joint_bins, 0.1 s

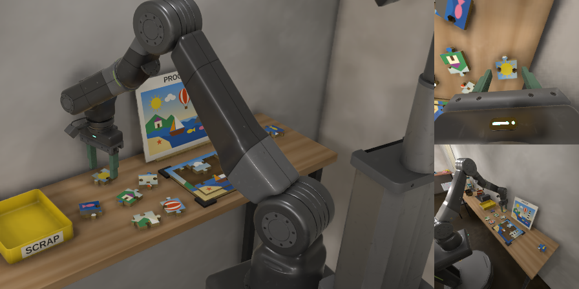R joints -23 53 71 0 56 -90, 623 172 34, 0 -1 -100, 92 40 0, 66. Torso joints 418. Base. Camera -574 586 822, 73 -47 -49, -51 -86 5

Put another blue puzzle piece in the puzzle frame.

128 129 128 128 127 128 153 128 128 128 128
